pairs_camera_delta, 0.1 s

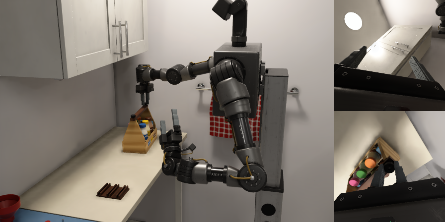R -136 -51 2318, 1 96 28, 72 -20 66, 25. L 6 28 1506, -10 -91 40, -39 41 83, 110. Base. Camera 824, -1 -96 -28

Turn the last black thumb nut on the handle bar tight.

R: position x=+0 y=-1 z=-1 rotation rx=+0.3 ry=+28.1 rz=+8.2 grip=-25 | L: position x=+1 y=+0 z=+0 | base forward=+0 left=+0 turn_left=+0.0
